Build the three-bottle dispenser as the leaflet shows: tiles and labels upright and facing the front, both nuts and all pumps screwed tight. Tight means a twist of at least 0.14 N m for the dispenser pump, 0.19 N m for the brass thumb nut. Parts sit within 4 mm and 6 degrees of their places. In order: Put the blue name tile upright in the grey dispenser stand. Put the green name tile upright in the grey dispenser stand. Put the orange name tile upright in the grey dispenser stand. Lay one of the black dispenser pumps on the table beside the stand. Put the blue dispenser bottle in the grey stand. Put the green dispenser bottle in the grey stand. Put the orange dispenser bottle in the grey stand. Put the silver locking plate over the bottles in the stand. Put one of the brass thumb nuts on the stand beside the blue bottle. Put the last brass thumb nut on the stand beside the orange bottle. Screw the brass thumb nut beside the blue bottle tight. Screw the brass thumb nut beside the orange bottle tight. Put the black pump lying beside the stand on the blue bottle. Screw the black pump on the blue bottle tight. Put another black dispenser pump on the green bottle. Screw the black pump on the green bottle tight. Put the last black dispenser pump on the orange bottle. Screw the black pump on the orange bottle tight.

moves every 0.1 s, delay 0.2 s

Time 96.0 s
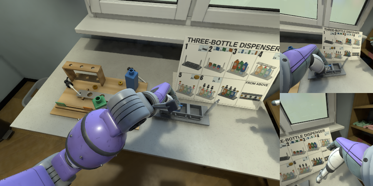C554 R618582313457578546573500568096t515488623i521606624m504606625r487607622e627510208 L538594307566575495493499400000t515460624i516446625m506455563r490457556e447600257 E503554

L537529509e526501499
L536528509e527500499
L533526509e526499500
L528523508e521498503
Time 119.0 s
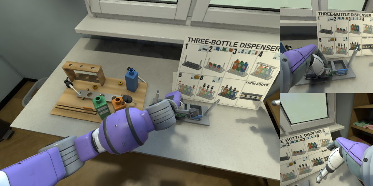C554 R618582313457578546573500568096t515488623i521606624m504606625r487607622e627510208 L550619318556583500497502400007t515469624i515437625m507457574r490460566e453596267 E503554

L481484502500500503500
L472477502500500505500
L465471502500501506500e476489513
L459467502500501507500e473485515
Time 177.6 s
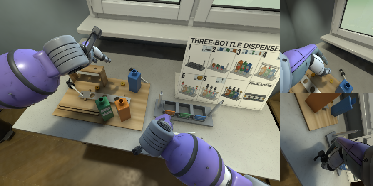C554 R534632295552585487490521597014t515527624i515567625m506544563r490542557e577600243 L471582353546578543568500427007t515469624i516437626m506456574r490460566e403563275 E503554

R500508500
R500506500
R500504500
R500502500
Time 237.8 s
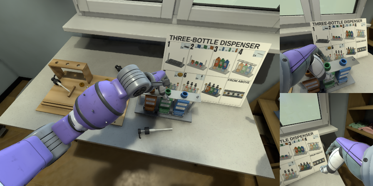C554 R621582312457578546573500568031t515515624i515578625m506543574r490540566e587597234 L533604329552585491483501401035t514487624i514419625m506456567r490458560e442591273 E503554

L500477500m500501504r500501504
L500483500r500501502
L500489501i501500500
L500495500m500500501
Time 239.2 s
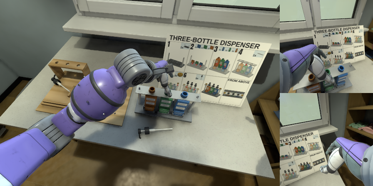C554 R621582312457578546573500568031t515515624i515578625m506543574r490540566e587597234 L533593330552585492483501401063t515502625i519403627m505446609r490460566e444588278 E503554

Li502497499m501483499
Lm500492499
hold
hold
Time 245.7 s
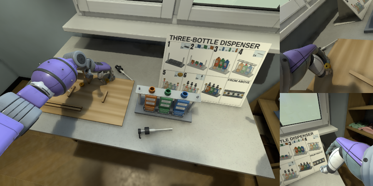C554 R621582311457578546573500568031t515515624i515578625m506543574r490540566e587597234 L458636372499600500432499427017t516470624i524439625m507437625r490460562e425573286 E503554

L508474496500502500500t501485496r500499497
L516467492500504500500i498507498m500508497
L523462489500506500500r500499498e489490500
L529459486500507499500t501483495i498508497m500509497e491489503
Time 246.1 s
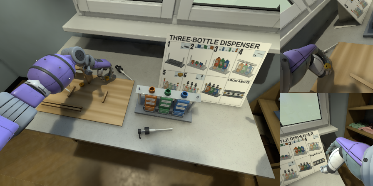C554 R621582312457578546573500568031t515515624i515578625m506543574r490540566e587597234 L460629371499600500431500428017t516471624i524439625m506438625r490459558e422571285 E503554

L531458485499508499500t501482494i499509497m500510496r499499499
L534458484499509500500r499499500
L534458485500509500500
L536460484500509500500
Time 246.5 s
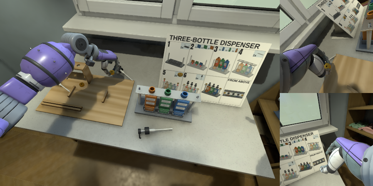C554 R621582312457578546573500568031t515515624i515578625m506543574r490540566e587597234 L471612366500600500424500435017t516470624i523439625m506438625r490458556e419567286 E503554

L537463483499508499500
L540472481499508500500
L544480479500509500500
L547489478500509500500
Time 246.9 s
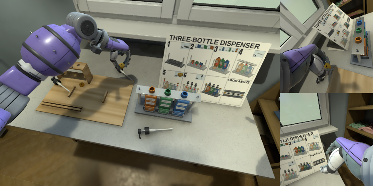C554 R621582312457578546573500568031t515515624i515578625m506543574r490540566e587597234 L486595359500600501417500445017t516470624i524440625m507438625r489457556e422564290 E503554

L549496477499509499500
L552499476499509500500
L551500477500508500500
L551501477500508499500
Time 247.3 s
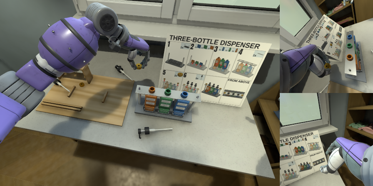C554 R621582312457578546573500568031t515515624i515578625m506543574r490540566e587597234 L506590350500600500410500456017t516470624i524440625m507438625r489457556e431564295 E503554

L550502476500508499500
L550504476500509500500e533500505
L550507476500509500500e535499504
L551510476500508500500
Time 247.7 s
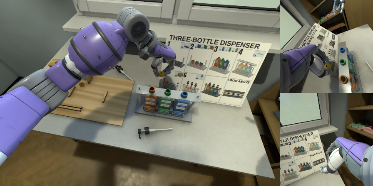C554 R621582312457578546573500568031t515515624i515578625m506543574r490540566e587597234 L528590340500600500405500468017t516470624i524440625m507438625r489457556e445565298 E503554

L549511477500508499500
L544510479500508499500
L538509482501507500500e528495499
L528506487501504500500e518490503
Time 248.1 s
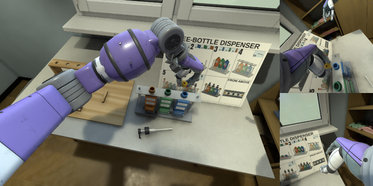C554 R621582312457578546573500568031t515515624i515578625m506543574r490540566e586597234 L549594330500600500402499480017t516470624i524440625m507438625r489457556e460565299 E503554

L517504492500503499500e509489505
L507502497e503494503
hold
hold
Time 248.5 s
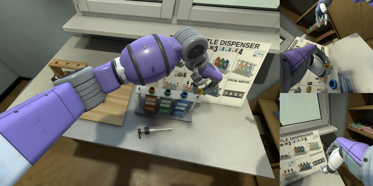C554 R621582312457578546573500568031t515515624i515578625m506543574r490540566e586597234 L562597324499600500401499487017t516470624i524440625m507438625r489457556e469562300 E503554

hold
L500506500e498497502
L500512500500500501500e497495503
L499511500e498497502
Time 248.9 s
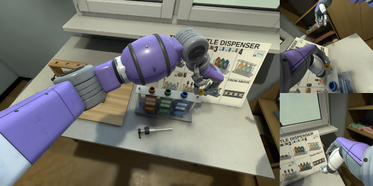C554 R621582312457578546573500568031t515515624i515578625m506543574r490540566e587597234 L563597324500600500401500488017t516470624i524440625m507438625r489457556e469562300 E503554

L500506500
L500503500
L500503500
L500502500
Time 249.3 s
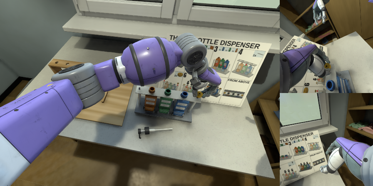C554 R621582312457578546573500568031t515515624i515578625m506543574r490540566e587597234 L562601324499600500401499488017t516470624i524440625m507438625r489457556e469560300 E503554

hold
hold
hold
L500502500
L500503499
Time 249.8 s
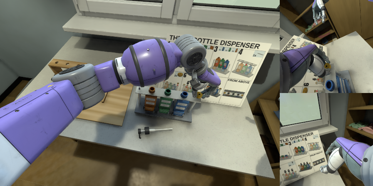C554 R621582312457578546573500568031t515515624i515578625m506543574r490540566e587597234 L562602324499600500401499488017t516470624i524440625m507438625r489457556e469561300 E503554

L501504499
L500503500
L500502500
hold
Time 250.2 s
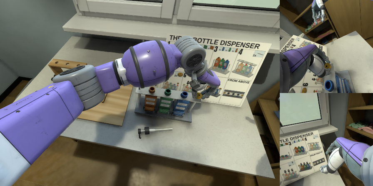C554 R621582312457578546573500568031t515515624i515578625m506543574r490540566e587597234 L563603324499600500401499488017t515470624i524440625m507438625r489457556e469561300 E503554

hold
L500501500500501500500t501491498i499504499m500505498
Lt501500500i500500501m500501500
Lt500501500i500499500m500499500
L500500500500499500500t500501500i500498500m500498500
L500497500t500501500i500498499m500498500
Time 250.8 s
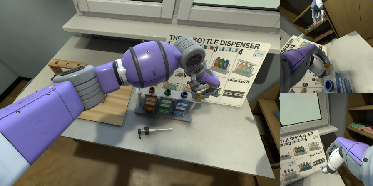C554 R621582312457578546573500568031t515515624i515578625m506543574r490540566e587597234 L563603324500600500401500489019t516472624i524439626m507437625r489457556e469562300 E503554

L500492500t500502500i500497500m500497500
L500485500t500506500i500492500m500493500r500501504
L500481500i500492500r501502506
L500483500t499503500r501503507
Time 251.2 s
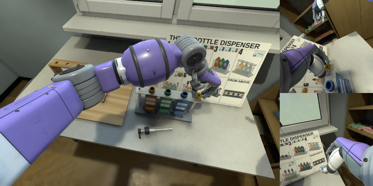C554 R621582312457578546573500568031t515515624i515578625m506543574r490540566e587597234 L563601324499600500401500488024t516474624i524436625m507434625r489457556e469561300 E503554

L500488500r500501505
L500494500r500500504
hold
hold
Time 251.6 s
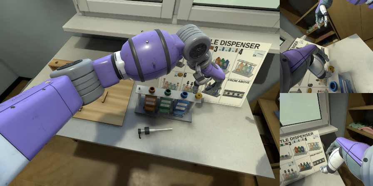C554 R621582312457578546573500568031t515515624i515578625m506543574r490540566e587597234 L563595324500600500401500488035t515478624i524429625m507429625r490460564e469558301 E503554

hold
L494500501500497500500t500501500i499499500m500499500
L487500503500493499500
L476500506500487498500i500499500
L466500508499483498500
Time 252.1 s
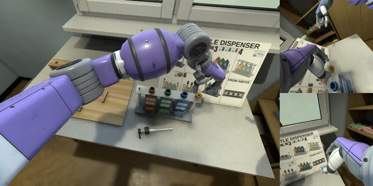C554 R621582312457578546573500568031t515515624i515578625m506543574r490540566e586597234 L562595324500600500401500486035t515478624i524429625m507428625r490459566e468558302 E503554

L456501511499478497500
L450501513499474497500e452509493
L447501513499473497500
L446500513499473497500
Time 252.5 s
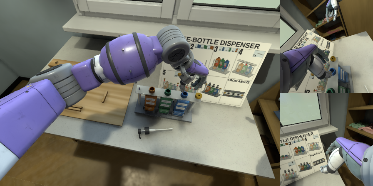C554 R621582312457577546573500568031t515515624i515578625m506543574r490540566e586597234 L548595327503600500407503462036t515479624i524428625m507428625r490459566e453562300 E503554

L446500513499472497500
L447500513499473497500
L446501513499473498500
L446501512499472498500
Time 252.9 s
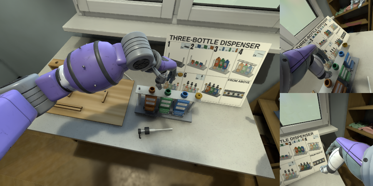C554 R621582311457577546573500568031t515515624i515578625m506543574r490540566e587597234 L526595333508600501430507429036t515479624i524428625m507428625r490459566e434566294 E503554

L448501512499473497500e470500482
L446501513499472497500e471498482
L447502513499472497500e475498482
L448505512499473497500e478499482
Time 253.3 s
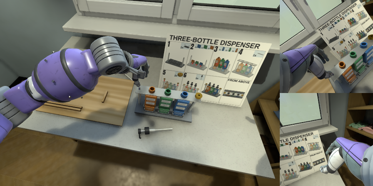C554 R621582311457577546573500568031t515515624i515578625m506543574r490540566e587597234 L503595338512599504464508407036t515479624i524428625m507428625r490459566e419568286 E503554

L449509512499473498500
L449512512499473498500
L450515512499473497500
L450518512500472497500
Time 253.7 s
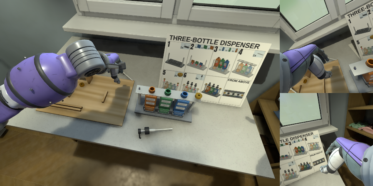C554 R621582312457578546573500568031t515515624i515578625m506543574r490540566e587597234 L480597343514599508505507400036t515479624i524428625m507428625r490459566e409568278 E503554

L450518512500472497500e491501488
L451518512499473497500e493500491
L450519512499472497500e495501493
L452519511499473498500
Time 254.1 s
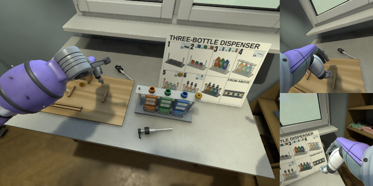C554 R621582312457578546573500568031t515515624i515578625m506543574r490540566e587597234 L459604348515598513544505411036t515479624i524428625m507428625r490459566e404569271 E503554

L457516510500476498500
L463513509500480498500
L473510506500485499500
L484506504500491499500
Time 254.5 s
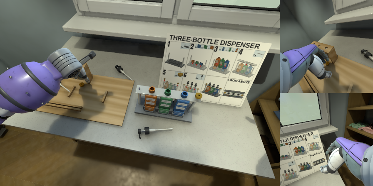C554 R621582311457578546573500568031t515515624i515578625m506543574r490540566e587597234 L438611353514598517575501434036t515479624i524428625m507428625r490459566e403569269 E503554

L493503501500496500500
hold
L500500500
hold
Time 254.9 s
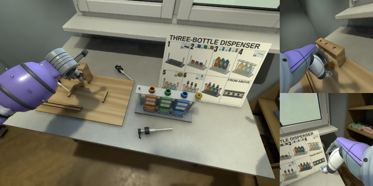C554 R621582311457578546573500568031t515515624i515578625m506543574r490540566e587597234 L430614355513597519584500446036t515479624i524428625m507428625r490459566e404570268 E503554

hold
L500503501
L501507502
L502514503
L503520504
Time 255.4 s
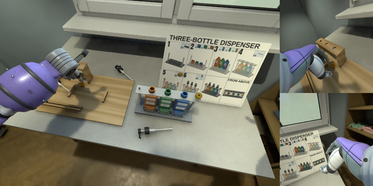C554 R621582311457578546573500568031t515515624i515578625m506543574r490540566e587597234 L430615355512597519584500446036t515479624i524428625m507428625r490459566e404570269 E503554

L503525506
L502527507
L500525508500500500500e509505504
L496522508
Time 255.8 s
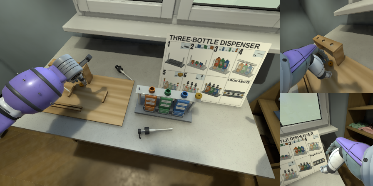C554 R621582311457578546573500568031t515515624i515578625m506543574r490540566e587597234 L431623357512597519584500446036t515479624i524428625m507428625r490459566e407574269 E503554

L491517509
L488514509
L487510509
L488510508
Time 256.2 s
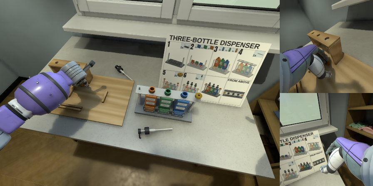C554 R621582312457578546573500568031t515515624i515578625m506543574r490540566e586597234 L429632361512597519584500446036t515479624i524428625m507428625r490459566e410576271 E503554

L491510506m500494503
L495509504499500499500m500492504
Lm500494503
Lm500498501
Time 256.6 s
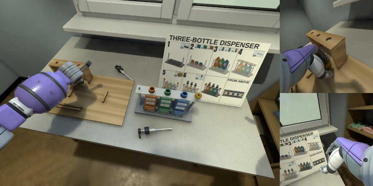C554 R621582312457578546573500568031t515515624i515578625m506543574r490540566e586597234 L424635364511597519584501446035t515479624i524428625m506430623r490459566e411576272 E503554

hold
hold
Lt500497500i500502500m500502500
Lt500495500i500504500m500505500
Li500504500
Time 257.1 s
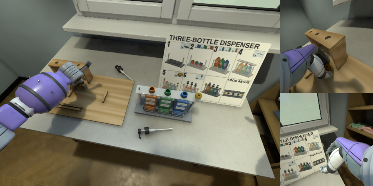C554 R621582312457578546573500568031t515515624i515578625m506543574r490540566e586597234 L424636364512598519584500446037t515479624i524428625m506427625r490459566e412576272 E503554

Lt500496500i500504500m500505500
Lt500496500i500504500m500505500
Lt500496500i500504500m500505500
Lt500496500i500505500m500505500
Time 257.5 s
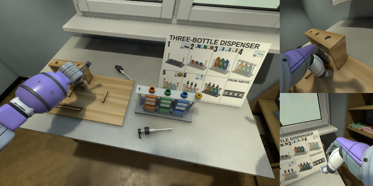C554 R621582312457578546573500568031t515515624i515578625m506543574r490540566e586597234 L424636364512598519584500446027t515474624i524432625m506432625r490459566e412576272 E503554

Lt500501500i500505500m500505500
Lt500501500i500505500m500499500
Li500505500m500499500
Li500503500
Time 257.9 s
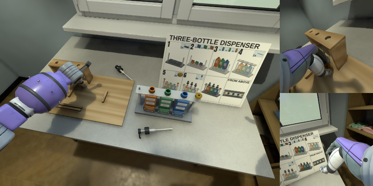C554 R621582312457578546573500568031t515515624i515578625m506543574r490540566e587597234 L424636364512598519584500446020t515472625i524437625m507436626r490459566e412576272 E503554

Lt501491498i499502499m500505499
Lt502483496i498505498m499508498r500500497
Lt502478493i498508496m499511496
L501500500t502480494i498509497r500500497
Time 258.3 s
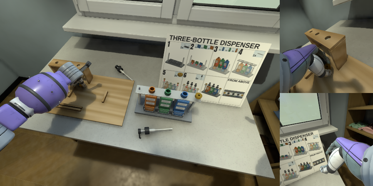C554 R621582312457578546573500568031t515515624i515578625m506543574r490540566e586597234 L424636364512598518584500446020t515473624i524440626m507437625r490459566e412576272 E503554

L503499498i499510497m500511496r500500497
L506497496t501481494
L507495495r500500497
L509494494
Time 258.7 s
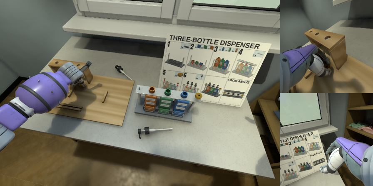C554 R621582312457578546573500568031t515515624i515578625m506543574r490540566e587597234 L424636364512598518584499446016t515470624i524440625m506438625r490459562e412576272 E503554

L511493493r500499497
L511492493
L510492493
L508491494r500499498
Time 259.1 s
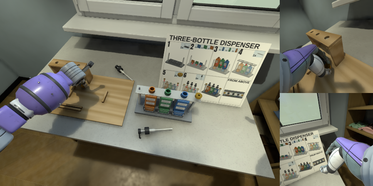C554 R621582312457578546573500568031t515515624i515578625m506543574r490540566e587597234 L428633361512597519584500446016t515471624i524441625m507438626r490459559e411576271 E503554

L505489495
L502486496
L500485496e493493500
L498485497e492492500
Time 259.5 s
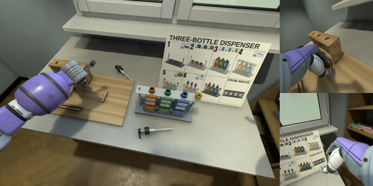C554 R621582312457578546573500568031t515515624i515578625m506543574r490540566e587597234 L432629359512597519584500446016t515471624i524441625m507438626r490458556e410576270 E503554

L498485497
L498485497
L498484497
L500485496
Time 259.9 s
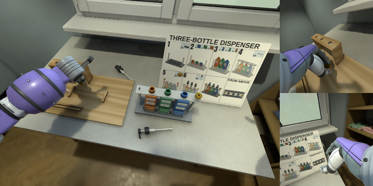C554 R621582312457578546573500568031t515515624i515578625m506543574r490540566e587597234 L431623357512597519584500446016t515471624i524441625m507438626r490458556e407573270 E503554

L504484496500501500500
L513485494500502500500
L524486492500503500500
L537487489500505500500
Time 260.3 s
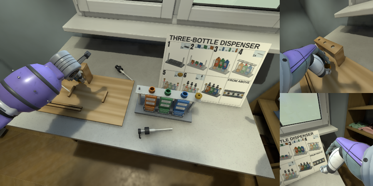C554 R621582312457578546573500568031t515515624i515578625m506543574r490540566e587597234 L431616356512597519584500446016t515471624i524441625m507438626r490458556e405571269 E503554

L545488487500506500500e512504510
L551488485500507500500
L552488485499507500500
L553488485499508500500
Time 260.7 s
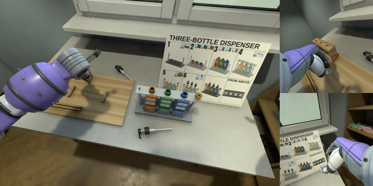C554 R621582312457578546573500568031t515515624i515578625m506543574r490540566e587597234 L446611351514597518580500441016t515471624i524441625m507438626r490458556e408573272 E503554

L552488485500508500500
L553488485500507500500e529506517
L553488485500507500500e532504518
L553488485499507500500e535503517
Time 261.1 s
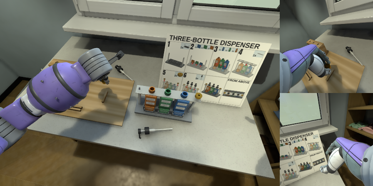C554 R621582312457578546573500568031t515515624i515578625m506543574r490540566e587597234 L468605345515597517573500432016t515471624i524441625m507438626r490458556e419577278 E503554

L551489485499507500500e536503515
L546490487500507500500e531498515
L539491489500506500500e520485521
L528492492500504499500e511479521
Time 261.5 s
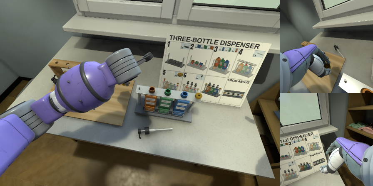C554 R621582312457578546573500568031t515515624i515578625m506543574r490540566e587597234 L490600339517598515566500425016t515471624i524441625m507438626r490458556e433578285 E503554

L517496495e506483514
L508499498499501500500e503492506
hold
hold
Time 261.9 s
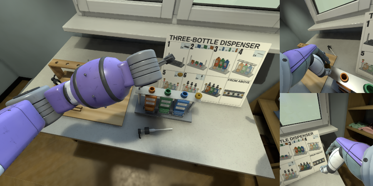C554 R621582312457578546573500568031t515515624i515578625m506543574r490540566e586597234 L503597335518597514562500421016t515471624i524441625m507438626r490458556e440572292 E503554

hold
L499505500500500499500
L499510500
L499509500
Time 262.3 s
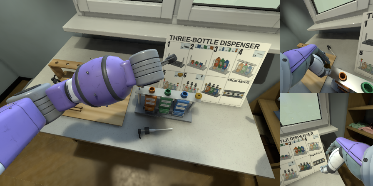C554 R621582312457578546573500568031t515515624i515578625m506543574r490540566e586597234 L504598335518598513561500421016t515471624i524441625m507438626r490458556e440571293 E503554

L500506500
L501504500
L500503500
L500502500
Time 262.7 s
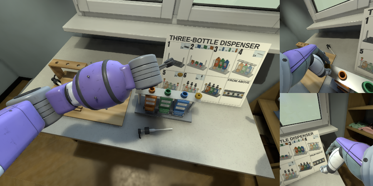C554 R621582312457578546573500568031t515515624i515578625m506543574r490540566e586597234 L504601335518597513561499421016t515471624i524441625m507438626r490458556e439573292 E503554

hold
hold
hold
L500501500
L501502500
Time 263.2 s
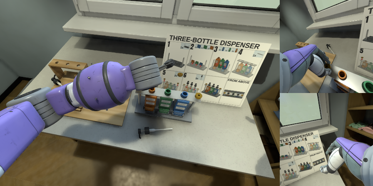C554 R621582312457578546573500568031t515515624i515578625m506543574r490540566e586597234 L504602335518597513561499421016t515471624i524441625m507438626r490458556e439573291 E503554

L500503500
L500503500
L500502500
L500501500
